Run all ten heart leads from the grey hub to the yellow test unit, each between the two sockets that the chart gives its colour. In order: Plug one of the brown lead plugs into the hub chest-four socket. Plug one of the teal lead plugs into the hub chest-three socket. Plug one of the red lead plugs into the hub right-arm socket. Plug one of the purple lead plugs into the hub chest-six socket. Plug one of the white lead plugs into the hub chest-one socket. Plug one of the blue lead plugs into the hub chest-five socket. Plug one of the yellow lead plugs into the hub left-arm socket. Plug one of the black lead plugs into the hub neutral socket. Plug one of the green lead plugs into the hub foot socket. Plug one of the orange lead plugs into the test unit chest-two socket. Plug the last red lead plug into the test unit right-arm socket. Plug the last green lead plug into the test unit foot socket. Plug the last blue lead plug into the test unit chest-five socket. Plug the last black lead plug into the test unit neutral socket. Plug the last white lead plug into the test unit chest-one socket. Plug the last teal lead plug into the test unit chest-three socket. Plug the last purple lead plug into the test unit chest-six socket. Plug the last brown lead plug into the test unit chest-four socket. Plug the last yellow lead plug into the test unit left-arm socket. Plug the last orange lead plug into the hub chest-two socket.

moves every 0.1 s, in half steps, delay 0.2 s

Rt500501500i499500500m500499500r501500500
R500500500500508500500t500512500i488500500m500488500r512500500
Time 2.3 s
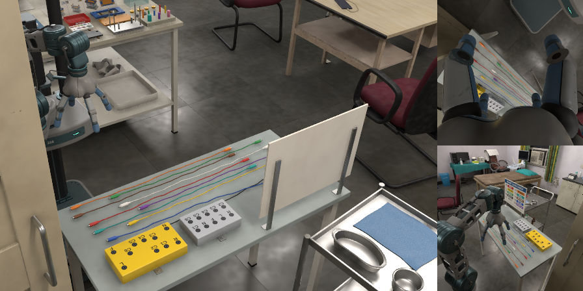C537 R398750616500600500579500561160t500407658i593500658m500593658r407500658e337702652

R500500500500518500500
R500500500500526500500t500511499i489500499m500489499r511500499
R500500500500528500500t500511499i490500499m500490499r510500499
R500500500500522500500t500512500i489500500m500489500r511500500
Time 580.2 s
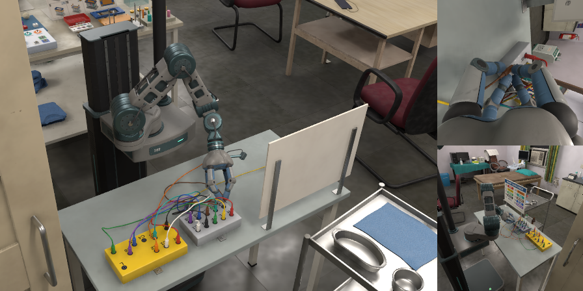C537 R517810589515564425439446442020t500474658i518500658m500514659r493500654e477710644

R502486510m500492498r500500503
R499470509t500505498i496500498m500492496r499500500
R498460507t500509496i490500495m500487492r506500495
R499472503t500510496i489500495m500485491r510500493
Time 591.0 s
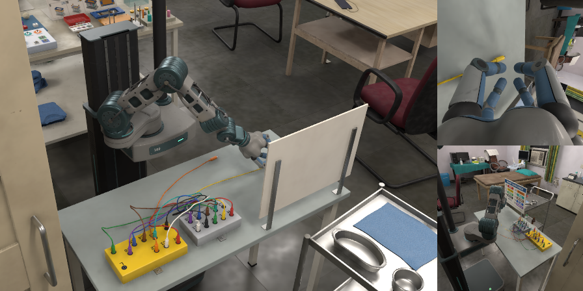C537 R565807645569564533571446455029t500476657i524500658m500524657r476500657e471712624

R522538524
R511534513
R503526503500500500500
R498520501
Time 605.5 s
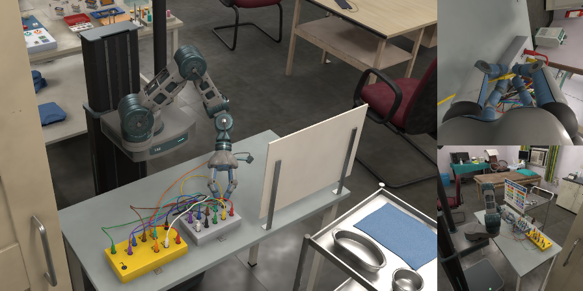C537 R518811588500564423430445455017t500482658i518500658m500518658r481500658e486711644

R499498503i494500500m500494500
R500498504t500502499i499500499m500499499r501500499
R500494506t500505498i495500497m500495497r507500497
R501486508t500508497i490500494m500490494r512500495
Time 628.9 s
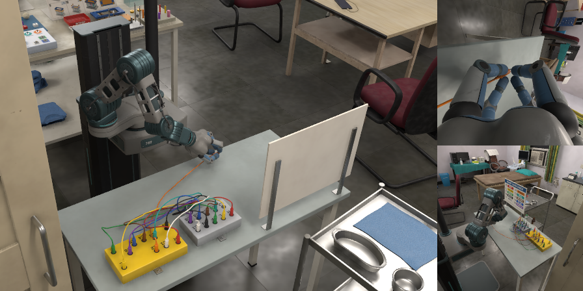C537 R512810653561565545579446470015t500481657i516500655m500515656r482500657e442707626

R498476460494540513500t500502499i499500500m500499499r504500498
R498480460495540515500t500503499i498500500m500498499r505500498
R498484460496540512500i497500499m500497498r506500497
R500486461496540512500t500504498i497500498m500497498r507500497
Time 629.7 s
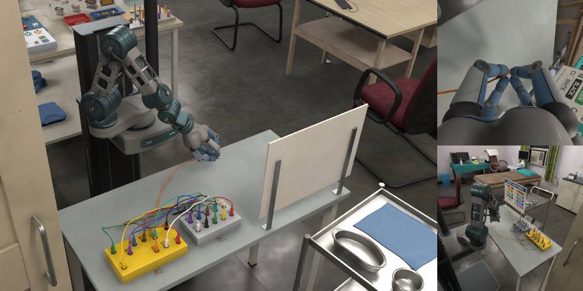C537 R510801635564577506561455434010t500482656i513500654m500511654r484500656e427695641

R500490466496542506500
R498490467495542504500
R502492465497542503500
R502494467496542501500
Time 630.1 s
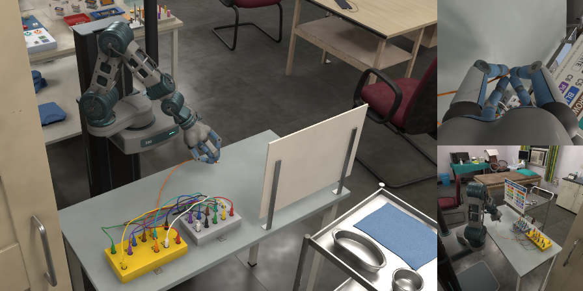C537 R510799628559580486540456420010t500482657i512500654m500510654r484500656e424694646

R500494468496542500500
R500494468496542500500e530502501
R502494465495542498500e537502496
R505496462492542497500e543504501
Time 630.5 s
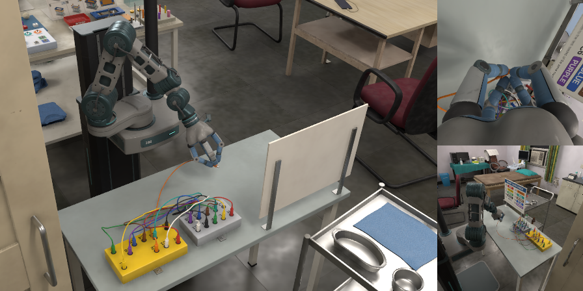C537 R510798620551580467515455412010t500482657i512500654m500510654r484500656e427694649

R501496463492542497500e549506500
R501496463492542495500e554506501
R504498460491542493500e557510504
R505498457490540491500e560512505
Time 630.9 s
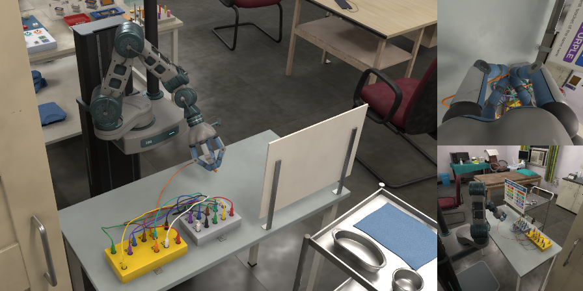C537 R510796612541577450487451414010t500482657i512500654m500510654r484500656e435695648

R505500457490540491500
R506502455488540492500t500504498i499500500m500499500r506500497
R507504452488538490500i498500499m500498499r507500497
R510508447487536488500t500505498
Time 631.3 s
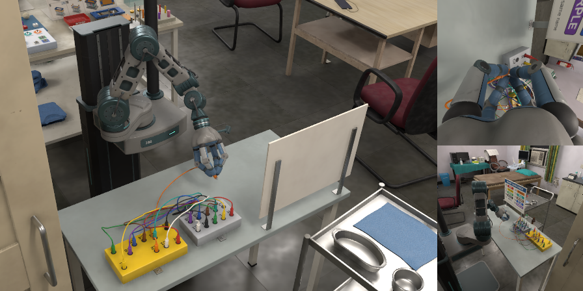C537 R510796602528571435460448425010t500482657i512500654m500511654r484500656e447697649

R520524436491524493500
R531540435496510500500t500504498i499500499m500499499
R533546457498502501500t500505498i498500499m500498499r508500496
R528542489499498498500
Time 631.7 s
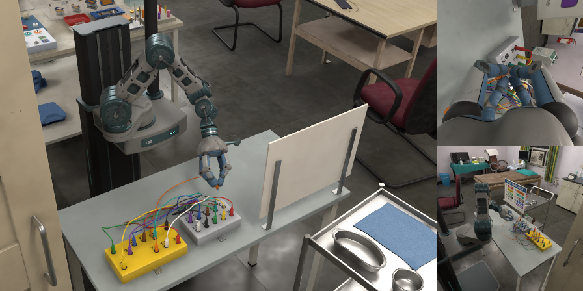C537 R513799590517565426442445440010t500482657i512500654m500510654r484500656e460704649

R517530504
R506520504t500504498i499500500m500499500r506500497
R500510500t500502499i503500501m500503501r503500498
Rt500501499r502500499
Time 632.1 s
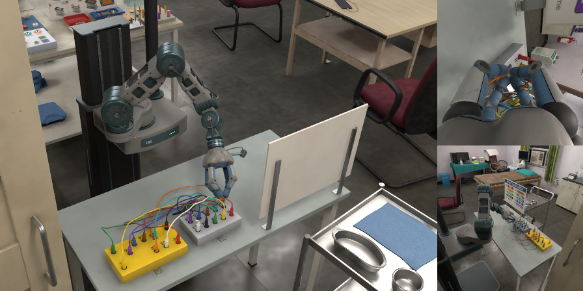C537 R518807587517564425442445440010t500482657i512500654m500511654r484500656e469710646

Ri503500501m500503501
hold
hold
Rt500501500m500501501r502500499
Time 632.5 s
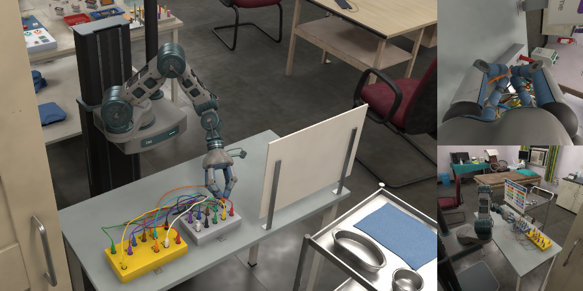C537 R518808587517564425442446440013t500481657i515500655m500513655r483500656e470711646

Rt500499500i503500501m500504501r499500500
Rt500497501i506500502m500508502r495500501
Ri507500502m500508502r495500501
Rt500498501r495500501
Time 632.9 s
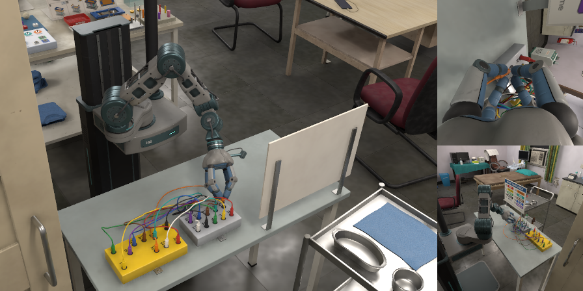C537 R518808587517564425442446440017t500480657i517500656m500516656r482500657e470711646

Rt500499500
R499504503r498500500
R498512507
R497516510t500505500i496500500m500495500r503500501
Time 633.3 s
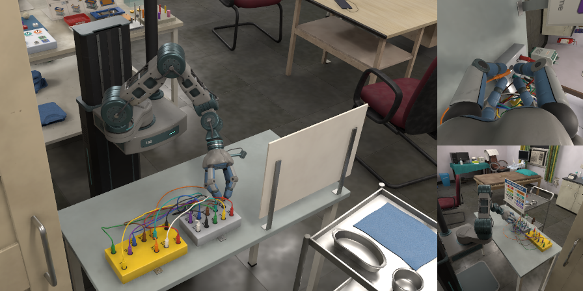C537 R518808587517564425442446440026t500478658i523500657m500522657r478500657e470711646

R500518511
R501516508t500499500i496500500m500495500r494500503
Ri496500500m500495500
Ri495500500m500495500
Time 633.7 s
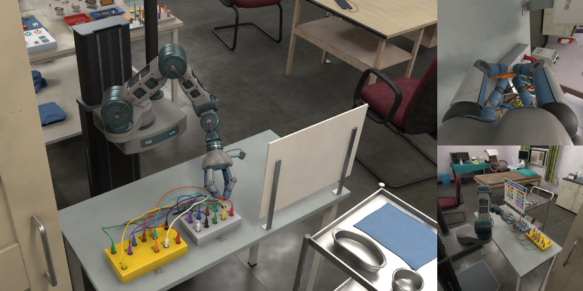C537 R517811588517564425442445440019t500480658i520500657m500519657r480500658e471712647

Rt500499500i495500500m500495500
R499500503i495500500m500495500
R498498505i495500500m500495500
R498494507t500502499i497500498m500497498r504500498
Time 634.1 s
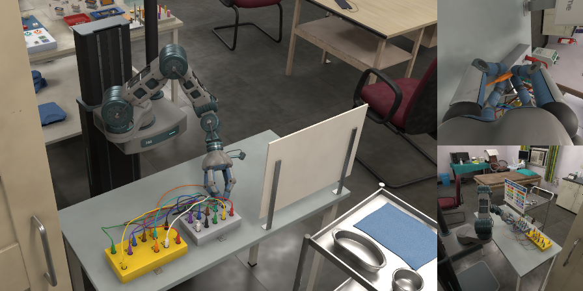C537 R518811589517564425442445440017t500477658i515500657m500514658r478500658e471713648

R499486509t500506497i493500495m500492495r510500496
R499476509t500510496i488500493m500487492r516500493
R498462507t500510496i487500493m500487492r514500493
R498466505r512500494
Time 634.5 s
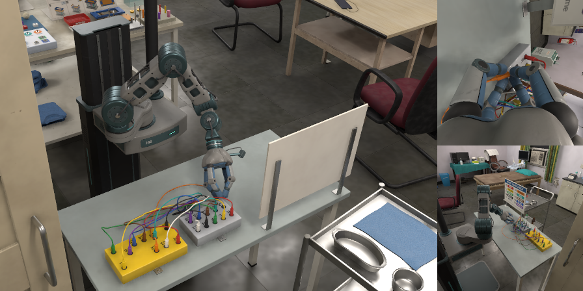C537 R517809590517564425442446439011t500480656i511500656m500510656r482500656e470712648

R498482501t500507497i493500496m500492495r510500495
Rt500505498i495500497m500493497r507500497
Ri494500497
R500500500
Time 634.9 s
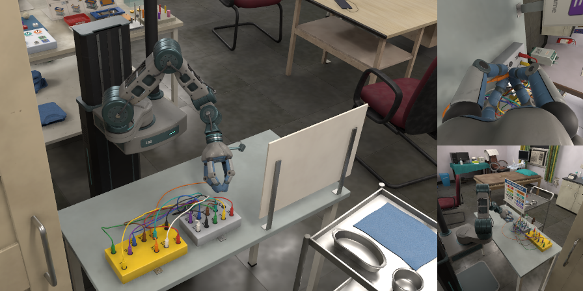C537 R517804591517564425442446439009t500481656i509500655m500508655r483500656e467708649

Rm500492495
hold
hold
Rt500506497i491500495m500491495r509500496
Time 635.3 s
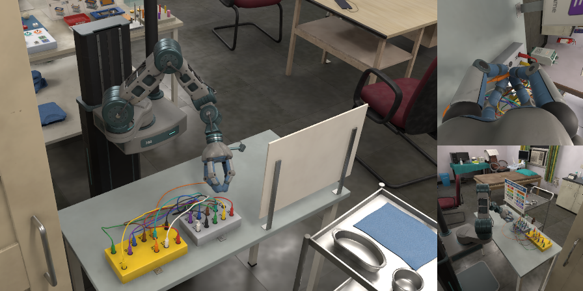C537 R517804591517564425442445439010t500481656i511500656m500509656r482500656e467708649

Rm500490495
R503498501t500507497
R520488507499500498500
R541478512i490500495m500490494r510499495
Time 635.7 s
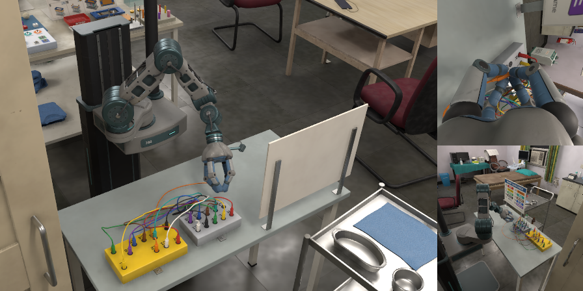C537 R517804591517564425442445440009t500481656i511500656m500509656r483500656e467708649

R559476509m500489494
R566480500
R546490474t500507497i489500494r511499495
R517498449m500488493r511499495
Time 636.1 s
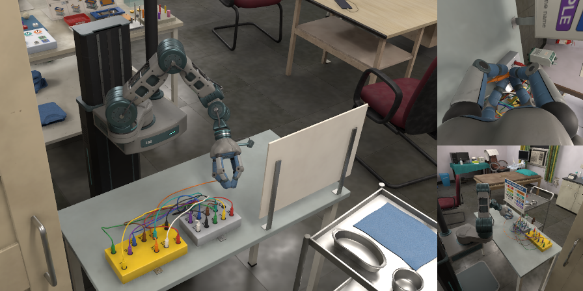C537 R526800593518564425442446440009t500481656i510500656m500509656r483500656e470708649

R485506444t500508496i488500493r512499494
R464512456r511499494
R454518475r511499494
R452522486
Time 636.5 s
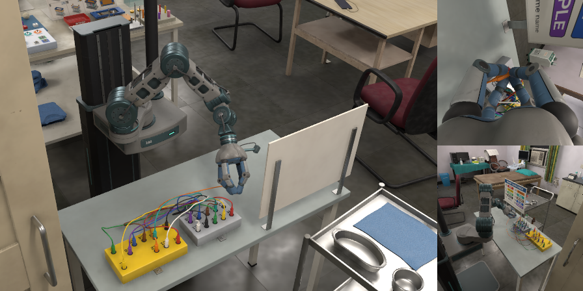C537 R528800583517564425442446440009t500481656i510500656m500509656r483500656e473710645

R460524496
R472522504
R487520509
R493518509
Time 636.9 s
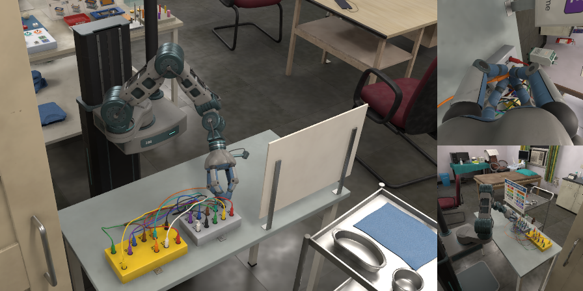C537 R519804581518564425442446440009t500481656i510500656m500509656r483500656e469709643

R498514507
R499510503t500506498i491500495m500490495r509499496
R500504500t500502499i496500498m500496498r503500498
Rt500499500i501500500m500501500r499500500
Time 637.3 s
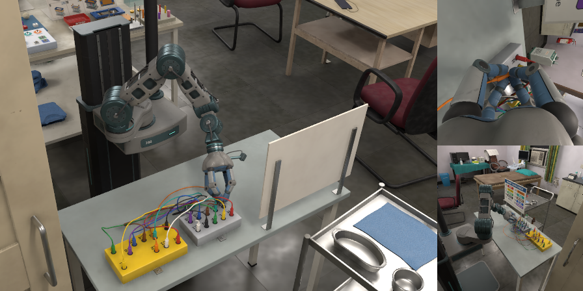C537 R518808583518564425442446440009t500481656i510500656m500509656r483500656e470711644

R500498500t500497500i503500500m500503500r497500500
Ri503500500m500503500r497500500
hold
Rt500499500
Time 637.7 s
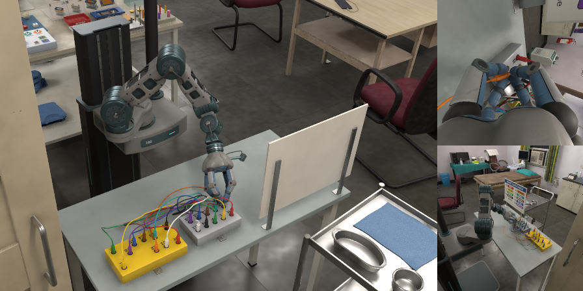C537 R518808583518564425442446440014t500478657i513500656m500512657r480500656e470711644

hold
Rr501500500
Rt500499500r502500500
hold
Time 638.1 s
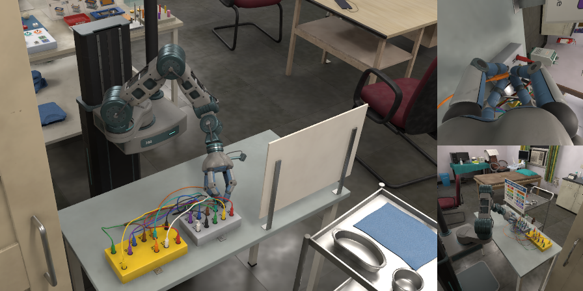C537 R518808583518564425441446440016t500478656i514500656m500513657r479500656e470711644

hold
Rt500499500
hold
Rt500497500i501500500m500502500r499500500
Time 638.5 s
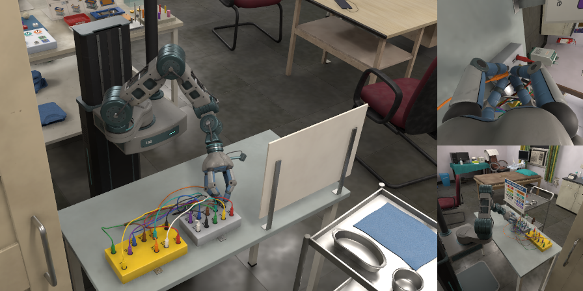C537 R518808583518564425441446440017t500477656i514500656m500513657r480500656e470711644

hold
R500498500t500497500
hold
hold
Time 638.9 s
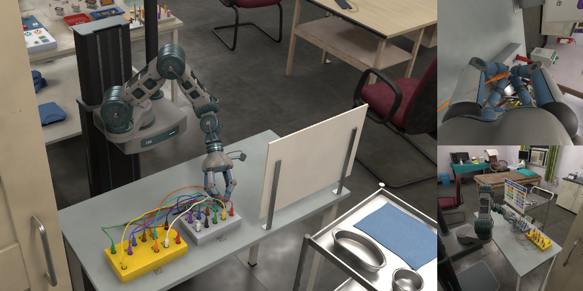C537 R518808583518564425441446440019t500476656i515500656m500514657r480500656e470711644

hold
Rt500499501
hold
Rt500500501
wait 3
R500500504
R500500511
R501500513
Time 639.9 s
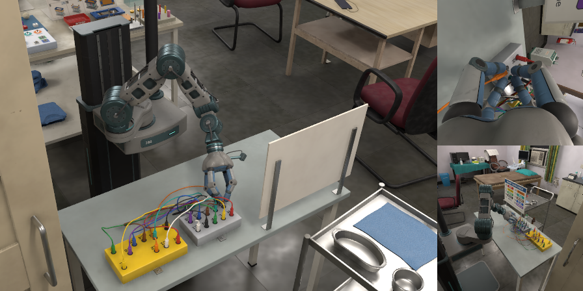C537 R518807583518564425442446440020t500475656i515500656m500515657r479500656e470711644

R500502511
R500502506t500502500i505500500m500504500r499500500
Rt500503500
Rt500502500i506500500m500507500r498500500
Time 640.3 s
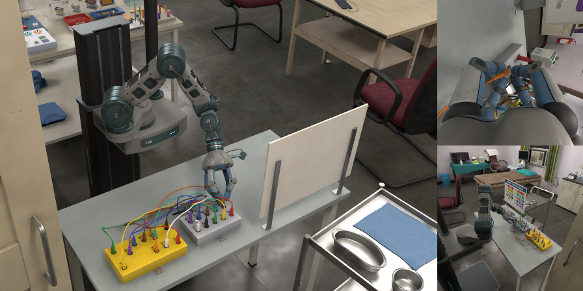C537 R518808585518564425441446440021t500475657i515500656m500515657r479500656e470711645

Rt500503501i498500501m500499501r503500501
Rt500503501i498500501m500497501r503500501
Rt500504501
Rt500505500i498500500r504500500
